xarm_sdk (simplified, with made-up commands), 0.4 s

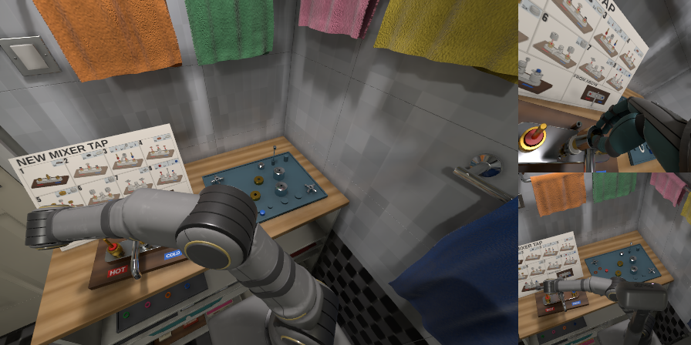R 434 295 126, 2 1 -100, 77 -64 1, 11, tips 13 28 103, 19 52 104, 5 52 103. Base. Camera 12 122 624, 65 -32 -69, -45 -90 0
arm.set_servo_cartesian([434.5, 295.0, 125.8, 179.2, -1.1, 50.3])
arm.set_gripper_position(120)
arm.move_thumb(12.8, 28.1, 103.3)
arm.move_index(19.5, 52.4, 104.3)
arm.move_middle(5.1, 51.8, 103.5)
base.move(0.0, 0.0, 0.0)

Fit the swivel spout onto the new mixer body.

arm.set_servo_cartesian([435.2, 295.9, 102.0, 179.8, 0.1, 48.1])
arm.move_thumb(12.6, 24.7, 104.3)
arm.move_index(19.5, 53.9, 104.8)
arm.move_middle(5.2, 54.0, 104.7)
base.move(0.1, -0.2, 0.0)
